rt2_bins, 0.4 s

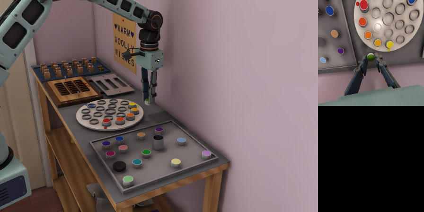R 623 45 88, 0 0 -100, 12 99 0, 26. Camera -102 -724 568, 64 63 -44, 71 -70 3

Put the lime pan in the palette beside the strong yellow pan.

0 124 190 123 128 128 139 225
